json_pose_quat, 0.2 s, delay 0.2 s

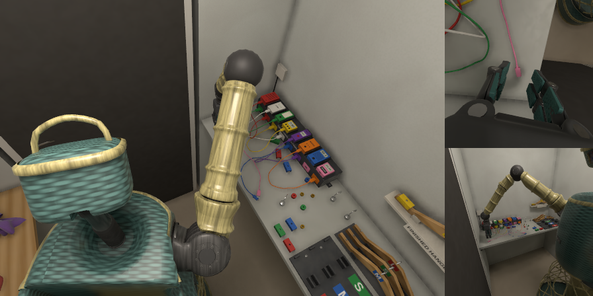R 808 -287 84, 0 0 -100, -27 96 0, 46. Base. Camera -158 -211 1180, 58 -6 -81, -2 -100 6
{"arm": {"position": [0.808, -0.287, 0.084], "rotation": [0.001, 0.136, -0.991, -0.001], "gripper": 0.046}, "base": [0.000, 0.000, 0.000]}

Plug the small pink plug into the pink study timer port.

{"arm": {"position": [0.811, -0.293, 0.068], "rotation": [0.000, 0.371, -0.928, -0.001]}}
